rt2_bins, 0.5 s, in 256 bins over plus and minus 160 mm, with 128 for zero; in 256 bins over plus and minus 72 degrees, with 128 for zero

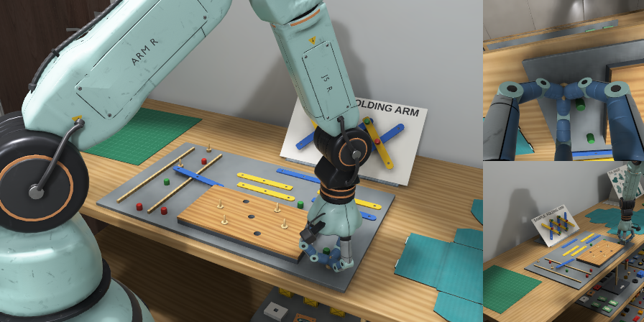R 355 -264 20, 0 0 -100, 64 76 0, 1, tips 0 -8 132, 8 4 132, -8 4 132. Base. Camera -335 -472 618, 76 44 -47, 49 -87 -1

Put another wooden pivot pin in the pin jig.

0 129 159 146 128 128 128 255 128 128 128 128 128 128 128 128 128 128 128 128
